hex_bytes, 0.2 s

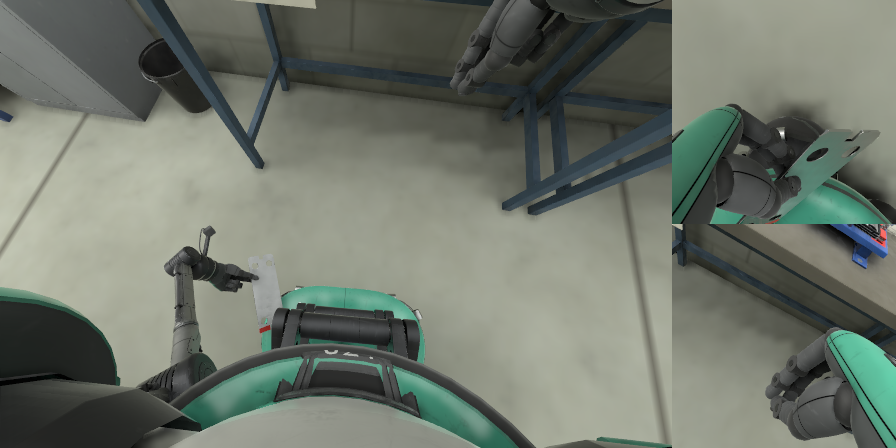R 150 214 240, -19 98 -5, 25 9 96, 0, tips 15 43 122, 24 51 126, 5 50 125, -10 42 60, -22 41 55. L -293 747 39, 85 49 -20, 51 -86 7, 0, tips 16 -38 124, 23 -52 124, 9 -52 125, -10 -43 56, -22 -42 51. Base. Head 5 52. Camera 1065, -3 96 29, 100 3 0

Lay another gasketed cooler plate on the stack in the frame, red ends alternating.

800800800800800800FFF80080080080080080080080080080080080080080080083483975B9308247D8FFF800800800800800800800800800800800800800800800800800800800800
